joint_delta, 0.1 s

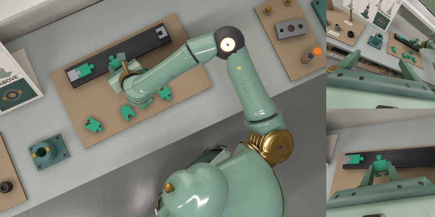R joints 128 21 -113 106 -145 86 75, 642 -81 91, 67 -8 -74, -12 -99 -1, 36. L joints -3 55 82 144 -110 113 -10, 366 378 232, 76 -34 -55, -22 -94 27, 110. Torso joints 154. Base. Camera 308 -3 1363, 9 -7 -99, -68 -73 -1

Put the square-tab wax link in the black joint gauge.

R507479490475502563539490 B500500500
